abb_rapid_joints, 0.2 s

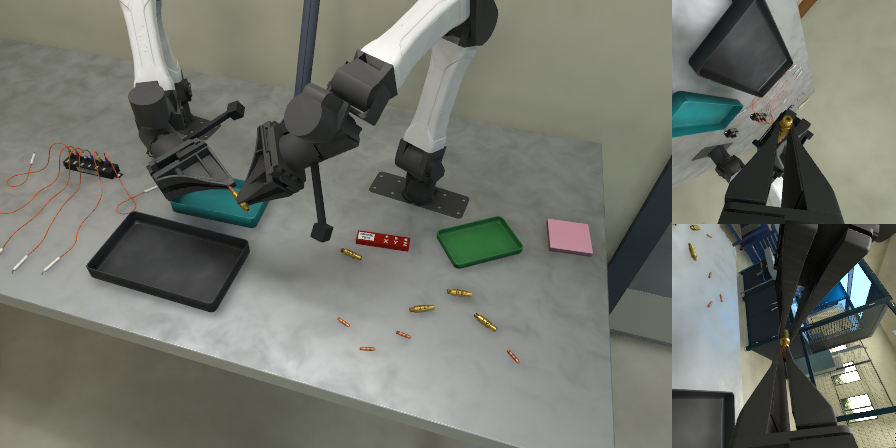R joints 37 8 139 -54 66 100, 356 60 188, 49 87 -5, 20 -5 98, 5. L joints 18 -17 124 27 48 -97, 381 107 189, 29 -81 -51, 57 -28 77, 11. Camera 861 480 763, -62 -29 -73, -42 91 0
T_ROB_R: MoveAbsJ [37.2,8.2,139.0,-53.9,66.3,100.0], vmax, fine, tool0;
T_ROB_R: g_MoveTo 4.7;
T_ROB_L: MoveAbsJ [18.3,-16.6,123.5,26.7,47.5,-96.8], vmax, fine, tool0;
T_ROB_L: g_MoveTo 10.7;

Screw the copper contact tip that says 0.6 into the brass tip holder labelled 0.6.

T_ROB_R: MoveAbsJ [37.4,9.2,139.7,-55.9,66.4,107.4], vmax, fine, tool0;
T_ROB_R: g_MoveTo 1.7;
T_ROB_L: g_MoveTo 6.1;
